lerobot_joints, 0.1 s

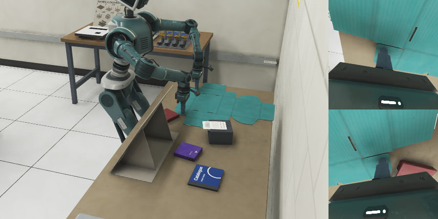R joints 83 51 -110 109 -104 68 -115, 403 -225 815, 0 -1 -100, -5 -100 1, 0. L joints 84 34 -110 102 79 -68 69, 421 128 815, 0 0 -100, -4 -100 0, 0. Torso joints 397. Base. Camera 740 -1987 1757, -22 86 -46, 97 25 1
{"right_j1.pos": 83.2, "right_j2.pos": 50.9, "right_j3.pos": -110.2, "right_j4.pos": 109.5, "right_j5.pos": -103.6, "right_j6.pos": 68.0, "right_j7.pos": -115.0, "right_grip.pos": 0, "left_j1.pos": 84.0, "left_j2.pos": 33.6, "left_j3.pos": -110.3, "left_j4.pos": 102.3, "left_j5.pos": 79.5, "left_j6.pos": -68.3, "left_j7.pos": 69.2, "left_grip.pos": 0, "t1.pos": 397.0, "forward.pos": 0.0, "left.pos": 0.0, "turn_left.pos": 0.0}

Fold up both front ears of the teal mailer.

{"right_j1.pos": 82.6, "right_j2.pos": 49.3, "right_j3.pos": -110.2, "right_j4.pos": 111.3, "right_j5.pos": -104.7, "right_j6.pos": 68.2, "right_j7.pos": -112.3, "right_grip.pos": 0, "left_j1.pos": 83.9, "left_j2.pos": 37.7, "left_j3.pos": -111.2, "left_j4.pos": 106.6, "left_j5.pos": 78.0, "left_j6.pos": -67.7, "left_j7.pos": 70.2, "left_grip.pos": 0, "t1.pos": 395.5, "forward.pos": 0.0, "left.pos": 0.0, "turn_left.pos": 0.0}
